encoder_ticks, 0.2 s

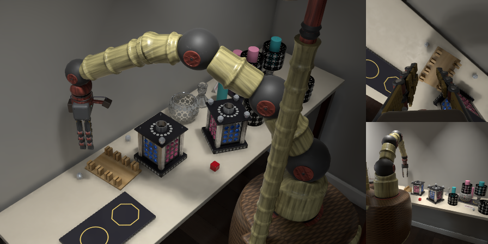R joints -38 37 18 66 -1 59 -19, 597 447 965, -1 -2 -100, 85 -53 0, 42. Torso joints 222. Base. Camera -546 819 2056, 63 -42 -65, -52 -85 5
1611,2471,2254,2796,2042,2725,1831,42,222,0,0,2048

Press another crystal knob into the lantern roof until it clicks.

1600,2532,2255,2753,2043,2696,1749,42,222,0,0,2048
